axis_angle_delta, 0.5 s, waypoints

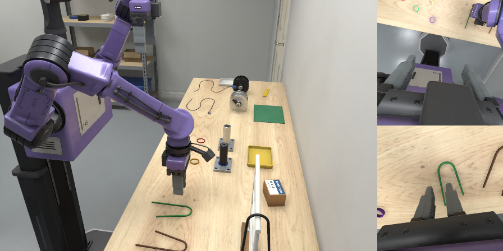R 478 -204 74, 0 0 -100, -1 -100 0, 24. L 356 -46 449, 0 0 -100, 0 -100 0, 94. Camera 641 -932 670, -16 87 -47, 98 18 -1

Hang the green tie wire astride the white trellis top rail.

right position: 0.4 0.1 -6.4; rotation: -0.95 -0.24 -0.18 0.5
left position: 0.0 0.0 0.0
